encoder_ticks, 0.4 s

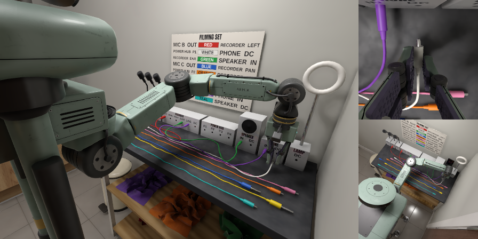R joints -5 110 90 85 -104 -91 -81, 683 -354 904, 10 0 -99, 1 -100 0, 11. Torso joints 584. Base. Camera 59 -414 1252, 73 58 -37, 63 -78 3
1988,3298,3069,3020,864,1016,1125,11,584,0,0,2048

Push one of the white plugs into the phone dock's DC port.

2008,3282,3076,2939,881,1004,1179,0,584,0,0,2048
